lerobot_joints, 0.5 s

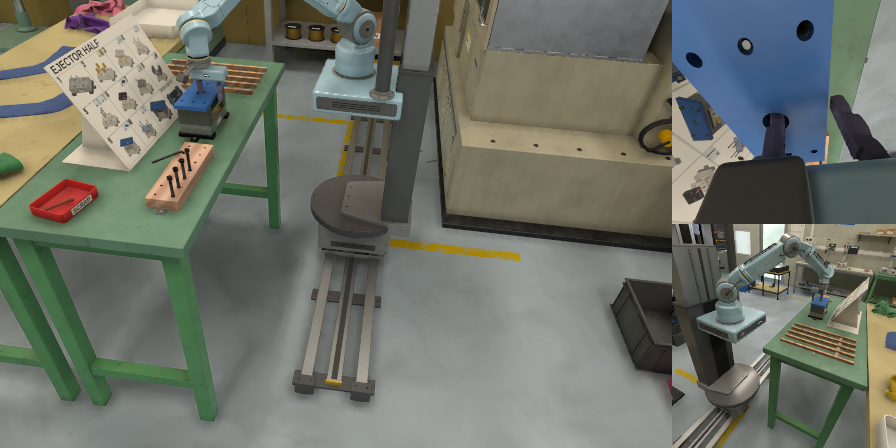R joints -43 50 12 72 -30 69 126, 472 475 928, -1 0 -100, -100 -2 1, 46. Torso joints 515. Base. Camera -108 1834 1597, 9 -77 -63, -99 -15 4
{"j1.pos": -42.6, "j2.pos": 50.3, "j3.pos": 12.1, "j4.pos": 72.2, "j5.pos": -29.7, "j6.pos": 69.1, "j7.pos": 125.6, "grip.pos": 64, "t1.pos": 514.7, "forward.pos": 0.0, "left.pos": 0.0, "turn_left.pos": 0.0}

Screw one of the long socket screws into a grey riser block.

{"j1.pos": -42.8, "j2.pos": 48.4, "j3.pos": 11.8, "j4.pos": 70.6, "j5.pos": -30.2, "j6.pos": 73.2, "j7.pos": 123.6, "grip.pos": 64, "t1.pos": 514.6, "forward.pos": 0.0, "left.pos": 0.0, "turn_left.pos": 0.0}
